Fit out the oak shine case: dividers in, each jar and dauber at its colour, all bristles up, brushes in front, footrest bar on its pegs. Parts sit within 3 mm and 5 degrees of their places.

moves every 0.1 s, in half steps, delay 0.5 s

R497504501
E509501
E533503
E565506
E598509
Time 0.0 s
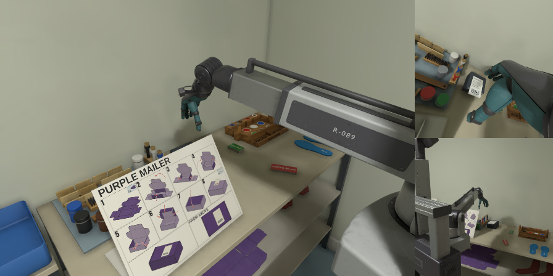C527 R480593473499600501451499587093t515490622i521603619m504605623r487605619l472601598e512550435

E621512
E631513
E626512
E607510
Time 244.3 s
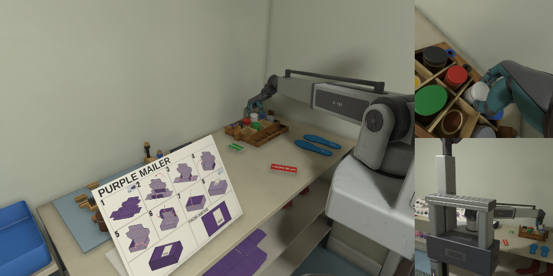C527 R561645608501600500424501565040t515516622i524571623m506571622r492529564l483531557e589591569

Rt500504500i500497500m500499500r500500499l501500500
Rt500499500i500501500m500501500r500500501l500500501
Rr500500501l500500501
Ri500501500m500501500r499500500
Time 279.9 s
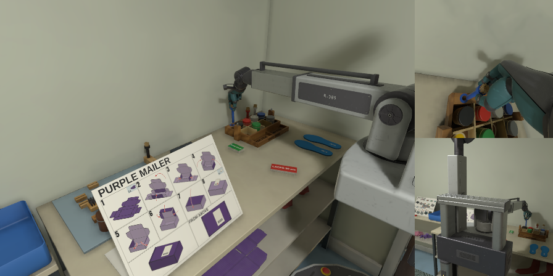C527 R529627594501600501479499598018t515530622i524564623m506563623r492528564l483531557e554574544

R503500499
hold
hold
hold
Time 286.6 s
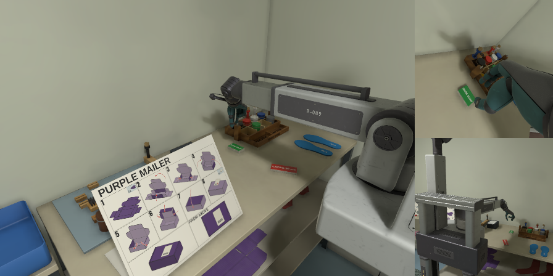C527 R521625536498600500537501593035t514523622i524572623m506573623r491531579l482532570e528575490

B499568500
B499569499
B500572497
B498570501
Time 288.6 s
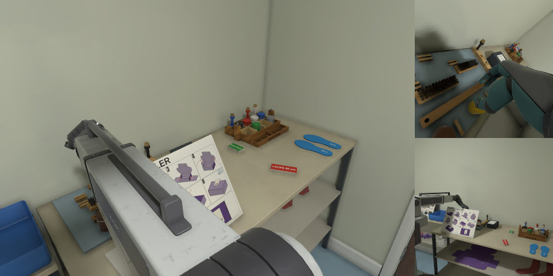C527 R415626437499600501536500593035t514523622i524572623m506573623r491531579l482532570e424575390

B500514500
B500509500
hold
hold
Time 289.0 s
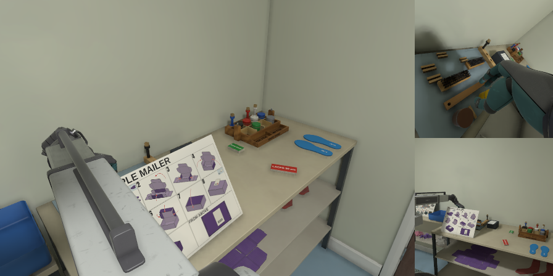C527 R407626429499600501536500593035t514523622i524572623m506573623r491531579l482532570e416575382

hold
hold
hold
R505508493500504500500t501497500i500503500m500502500
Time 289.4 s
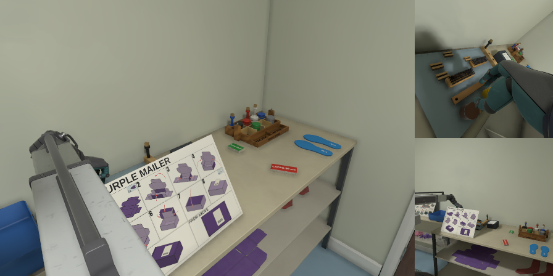C527 R403626425499600501536500593035t514523622i524572623m506573623r491531579l482532570e411575378

R511516485500510500500t501494500i500506500m500506500
R516524476498516499500t500491500i500509500m500509500
R518532473499520497500t500491500i499508500m500508500
R517538475499522497500
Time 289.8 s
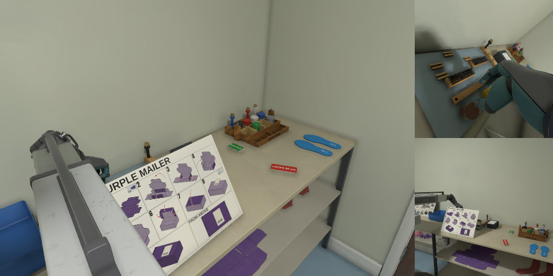C527 R403626425499600501536500593035t514523622i524572623m506573623r491531579l482532570e411575378

R514538478498518499500
R508536486500510500500i500501500
R504530495500504500500
R503518499
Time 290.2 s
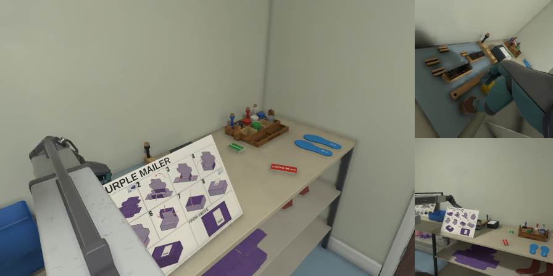C527 R406629421499600500545500590049t515516622i524580623m506580623r491531579l482532570e412578375

hold
hold
hold
hold
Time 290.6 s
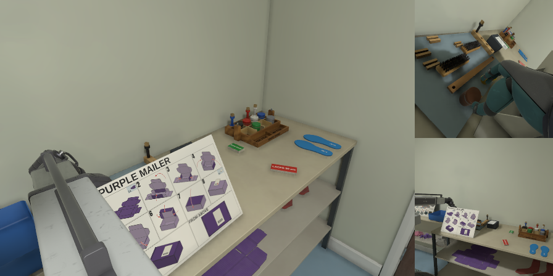C527 R408637417500600500554500584056t515511622i523583623m506583623r491531579l482532570e411584372

R499504502
R498506504
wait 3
R500512500
R500522500
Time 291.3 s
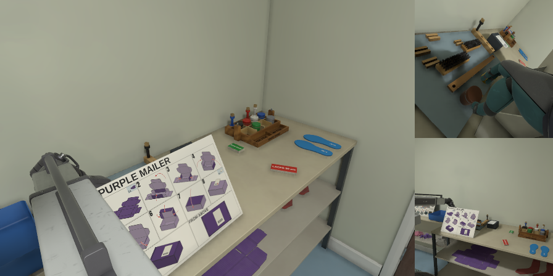C527 R408638417500600500554500584057t515511622i523583623m506583623r491531579l482532570e411585372

R500532500
R500538500
R500534500
R500526500
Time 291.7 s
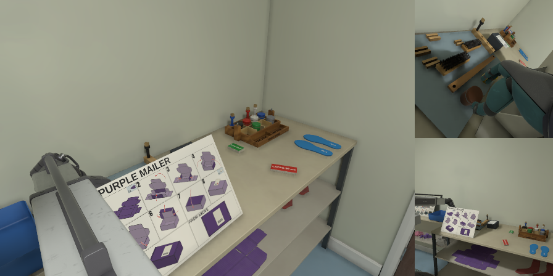C527 R408639417500600500554500584057t515511622i523583623m506583623r491531579l482532570e411586372

R500516500
hold
hold
R499502502
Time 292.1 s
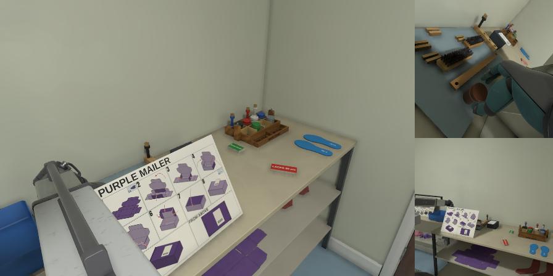C527 R408645416500600500554500584057t515511622i523583623m506583623r491531579l482532570e411591372

Rt500502500i500501500m500498500
Rt500506500i500498500m500495500
Rt500509500i500494500m500492500
Rt500511500i500491500m500490500
Ri500492500m500495500
Rt500494500i500493500m500501500
Rt500497499i500496499m500497499r500500499
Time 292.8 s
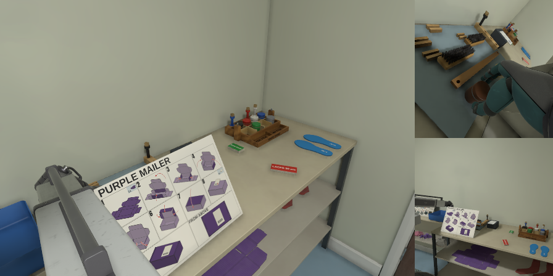C527 R408647416500600500554500584056t515512622i523584623m506583623r491531579l482532570e411593372

Rt500505498i500494499m500494499r500499497l501500499
Rt501513497i499492499m500492498r500499496l502499496
Rt501514497i499492499m500493498r500499496
R499500502t501515497i499490499m500491498r500499496l502499496
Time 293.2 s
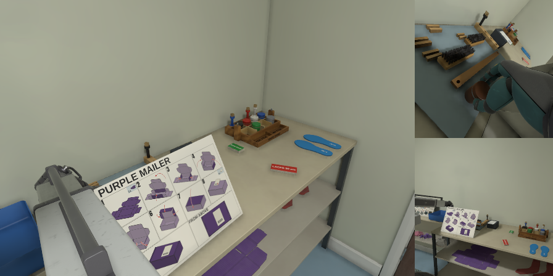C527 R408647416500600500554500584042t515519623i523576623m506576623r491531579l482532570e411593372

R501492503r500499496l501499496
R502480505r500499496l501499496
R505464513500498500500t501511498i499494499m500495499r500499496l501500496
R512450522500496500500r500499496
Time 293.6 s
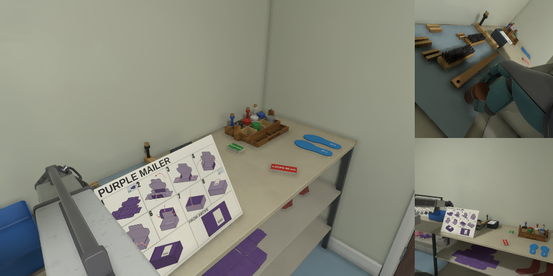C527 R408647416500600500554500584041t515517622i524572623m506573623r491531577l482531568e411593372

R521440539500492500500t501513498i499493499m500494499r500499496l500500498
R526436552500488500500t501514498i499492499m500493498r500499496l500500498
R532436563500488500500t501516497i499491499m500492498r500500496
R536440569500490500500r500500496l500501499
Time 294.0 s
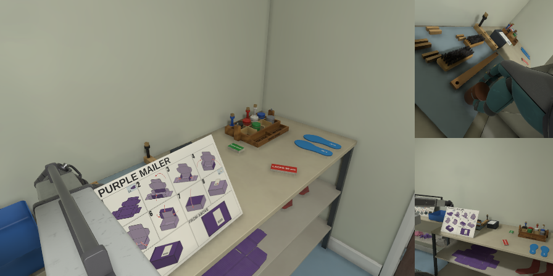C527 R409644417500600500554500584040t515517622i524571623m506572623r491529572l484530562e412589373

R537446572500490500500l500501499
R536452569501490498500r500500497
R532466563501490498500
R528480553502490501500
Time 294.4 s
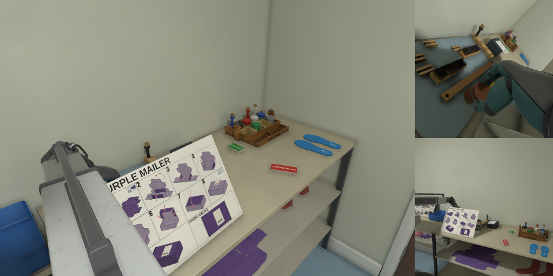C527 R413632425500600500549500587040t515517622i524572623m506572623r492528568l483530559e416580378

R518498534502492501500
R509512519
R503512508500498500500
hold
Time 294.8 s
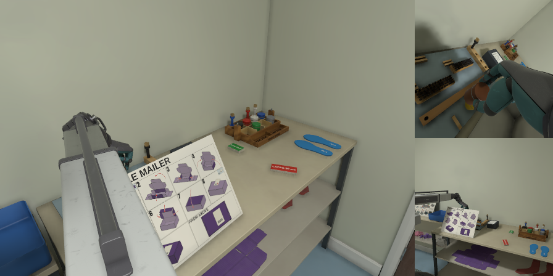C527 R422618442500600499541500591040t515517622i524571623m506572623r492528565l483531557e425568395

R500504500
hold
hold
hold
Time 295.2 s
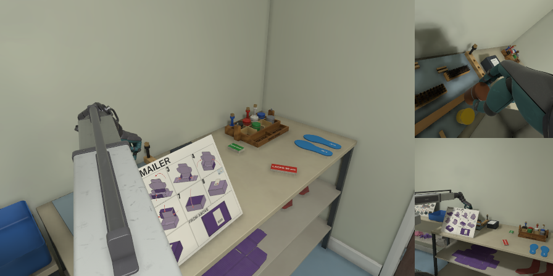C527 R425617448500600500537500593040t515517622i524571623m506572623r492528565l483531556e428568399

B500499500
B500494500
R499502502 B500487500
B501480500
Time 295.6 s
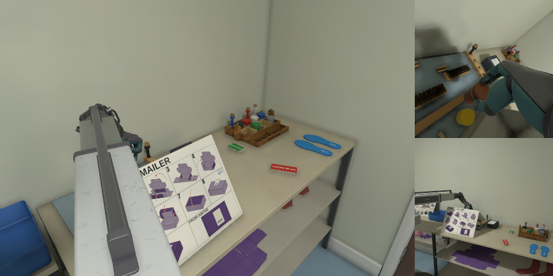C527 R425618448500600500536500593040t515517622i524571623m506572623r492528565l483531556e429568399

B501474499
B501468499
B501462499
B501457500
B501451500
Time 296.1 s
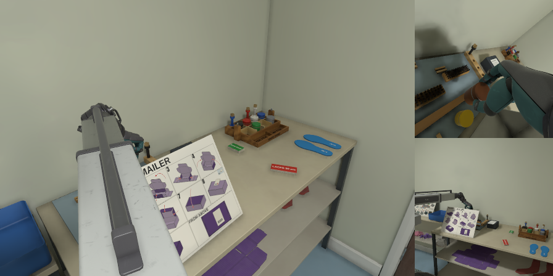C527 R427617450500600500536500593040t515517622i524571623m506572623r492528565l483531556e431568401

B501446499
B502442499
B502439499
B502436499
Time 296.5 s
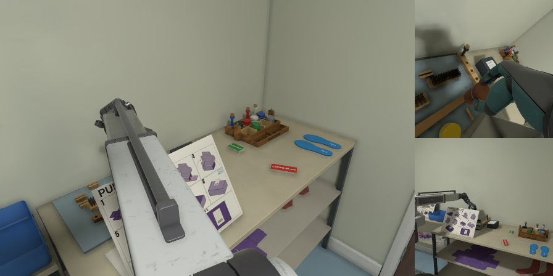C527 R437617460500600500536500593040t515517622i524571623m506572623r492528565l483531556e441568411

B502433499
B502431499
B502430499
B502428499
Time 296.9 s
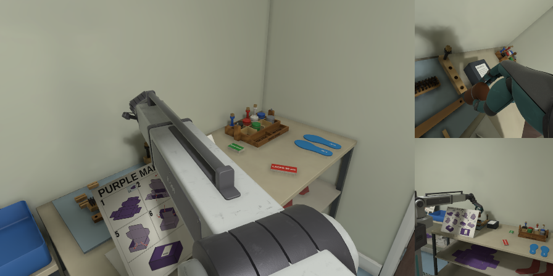C527 R457617479500600500537500593040t515517622i524571623m506572623r492528565l483531556e463568432

B501429499
B501431498
B502432498
B502433499
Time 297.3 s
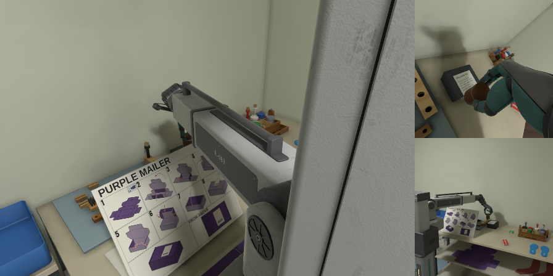C527 R477619500500600499537501593040t515517622i524571623m506572623r492528565l483531556e480568448

B502435499
B501438499
B501442499
Rm500491497r500501498 B502446499
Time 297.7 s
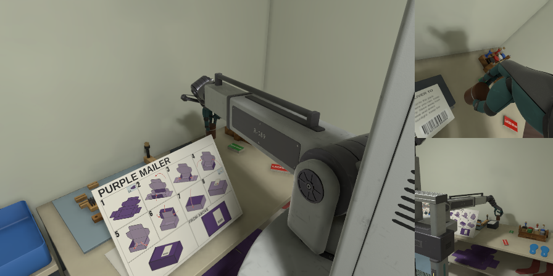C527 R501618520500600500537500593040t515517622i524571623m506572623r492528565l483531556e503567466

B502451499
B502456499
B501462500
B500468500
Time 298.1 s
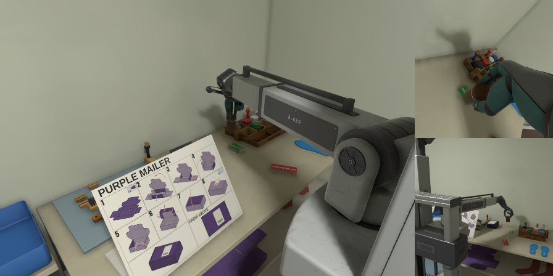C527 R524616538499600500538500593040t515517622i524571623m506572623r492528565l483531556e523567488

B500473500
B501480499
B501487499
B500493500
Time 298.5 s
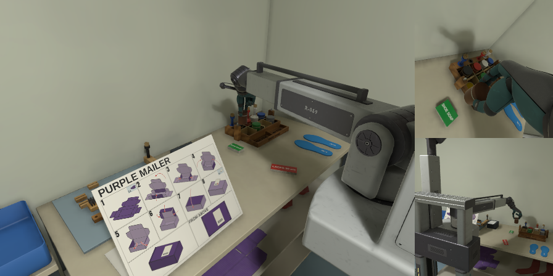C527 R539617555500600500538500593040t515517622i524571623m506572623r492529564l483531556e538568505

hold
hold
hold
hold
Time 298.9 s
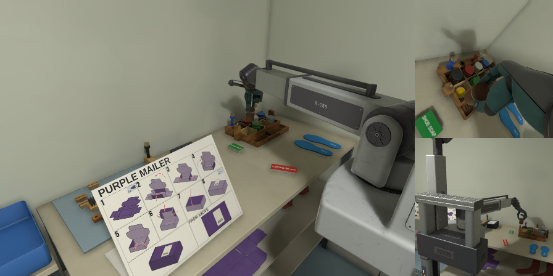C527 R548617564500600500538500593040t515517622i524571623m506572623r492529564l483531556e547568513

R505504510500498500500 B500500500
R513506520500496500500
R523510535500494500500
R533512547499492502500
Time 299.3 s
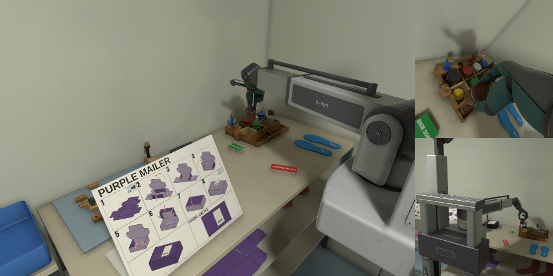C527 R550617565500600500538500592040t515517622i524571623m506572623r492529564l483531556e549568515

R542516562499490502500
R551520572499490502500
R554524575500488500500
R552526574500486500500
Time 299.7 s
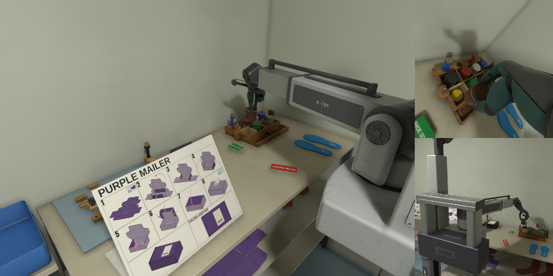C527 R552618568500600500536500593040t515517622i524571623m506572623r492529564l483531556e553569519

R544530563499486502500
R533532547499488502500
R519530529502492501500
R509524516502496501500
